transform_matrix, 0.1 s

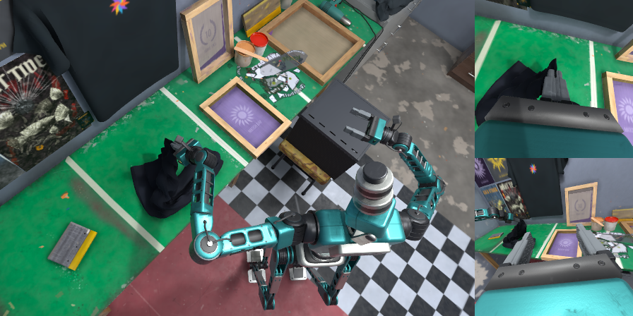R 448 -54 364, 47 88 -3, 88 -47 0, 84. L 399 621 224, 57 54 -63, 70 -72 2, 2. Camera -128 555 1319, 39 -15 -91, -5 -99 14
right matrix: 0.017 0.883 0.469 0.448 0.030 -0.469 0.883 -0.054 0.999 0.000 -0.035 0.364; gripper: 0.084
left matrix: 0.438 0.697 0.568 0.399 0.447 -0.717 0.535 0.621 0.780 0.020 -0.625 0.224; gripper: 0.002

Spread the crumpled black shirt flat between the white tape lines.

right matrix: 0.017 0.883 0.469 0.448 0.031 -0.469 0.883 -0.054 0.999 0.000 -0.035 0.364
left matrix: 0.456 0.635 0.623 0.416 0.397 -0.772 0.497 0.575 0.797 0.021 -0.604 0.246; gripper: 0.001
